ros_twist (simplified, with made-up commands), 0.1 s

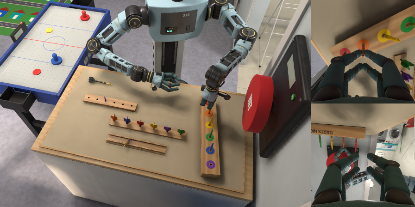R 396 -55 121, 35 92 -15, -93 34 -10, 17, tips 18 -16 131, 19 17 131, -19 16 131, -19 -16 131. L 554 67 122, 0 2 -100, 76 -65 -1, 1, tips 19 8 130, 19 -9 131, -19 -7 130, -19 5 130. Base. Camera 1230 -305 1142, -58 9 -81, 16 99 0

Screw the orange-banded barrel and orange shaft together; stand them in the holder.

right_twist: {linear: {x: 0.137, y: -0.172, z: 0.011}, angular: {x: -1.09, y: -0.59, z: -0.21}}
right_gripper: {position: 0.017}
right_thumb: {thumb_x: 0.000, thumb_y: 0.000, thumb_z: 0.000}
right_index: {index_x: 0.000, index_y: 0.000, index_z: 0.000}
right_middle: {middle_x: 0.000, middle_y: 0.000, middle_z: 0.000}
right_ring: {ring_x: 0.000, ring_y: 0.000, ring_z: 0.000}
left_twist: {linear: {x: 0.000, y: 0.000, z: 0.000}, angular: {x: 0.00, y: 0.00, z: 0.00}}
left_gripper: {position: 0.005}
left_thumb: {thumb_x: -0.004, thumb_y: 0.023, thumb_z: 0.001}
left_index: {index_x: 0.000, index_y: -0.028, index_z: 0.002}
left_middle: {middle_x: 0.000, middle_y: -0.020, middle_z: 0.001}
left_ring: {ring_x: 0.000, ring_y: 0.027, ring_z: 0.001}
cmd_vel: {linear: {x: 0.000, y: 0.000}, angular: {z: 0.00}}
